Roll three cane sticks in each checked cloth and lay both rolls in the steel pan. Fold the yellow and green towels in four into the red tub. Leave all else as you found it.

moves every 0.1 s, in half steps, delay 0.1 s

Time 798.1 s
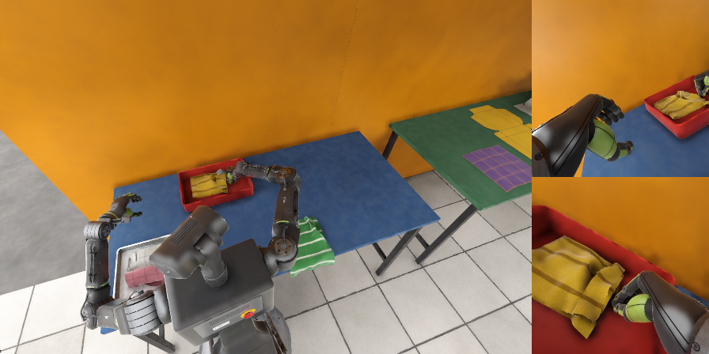C549 R448773484480598494470500595000t514545624i522551626m504550625r488546622l473548609e522699421 L357728410524585547521543412045t515483625i521423625m504423625r488423622l473421609e349749310

R511492498t501502499i499498499m499500500
R512494496t500500499i499499499m500501500r500504500
R512494496t500502498i500498499m500500501
R510496495t500503498m500499500
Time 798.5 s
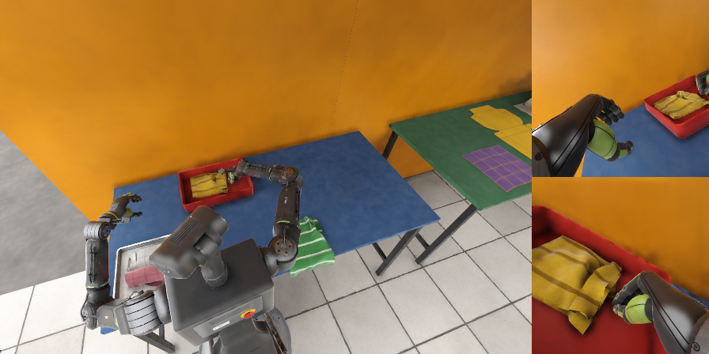C549 R450773484480598494470500595000t514543624i522552626m504550625r488551622l473552609e524699421 L357728410524585547521543412045t515483625i521423625m504423625r488423622l473421609e349749310

R508496497t501504499
R508498497i499497499
hold
hold
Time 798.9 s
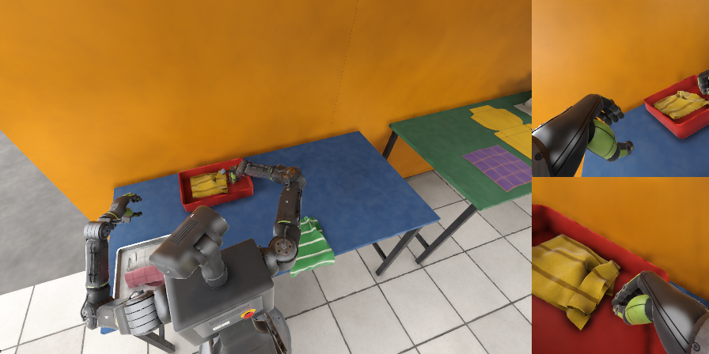C549 R451772484480598494469500595000t514543624i522552626m503550625r488551622l473552609e526699421 L357728410524585547521543412045t515483625i521423625m504423625r488423622l473421609e349749310

R503496499
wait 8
Ri500498499
Rt500504498
hold
hold
Rt500499500i500503501m501499499
